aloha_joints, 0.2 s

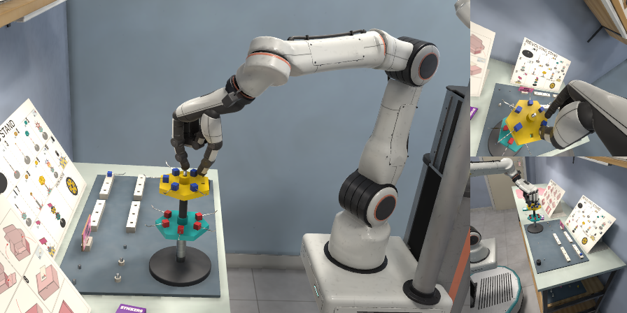R joints -27 -14 107 -60 83 45, 514 105 257, 2 -2 -100, 83 -56 3, 9, tips 21 45 176, 22 88 178, 9 62 101, -14 57 92, -30 56 82. Torso joints 334. Base. Camera 543 1111 721, -11 -91 -40, -99 8 9
[-0.473, -0.242, 1.866, -1.042, 1.448, 0.779, 0.07, 0.021, 0.045, 0.176, 0.022, 0.088, 0.178, 0.009, 0.062, 0.101, -0.014, 0.057, 0.092, -0.030, 0.056, 0.082, 0.334, 0.000, 0.000, 0.000]

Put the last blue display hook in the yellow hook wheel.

[-0.473, -0.241, 1.825, -1.049, 1.489, 0.738, 0.07, 0.021, 0.045, 0.176, 0.022, 0.088, 0.178, 0.009, 0.062, 0.103, -0.014, 0.057, 0.094, -0.030, 0.056, 0.083, 0.334, 0.000, 0.000, 0.000]
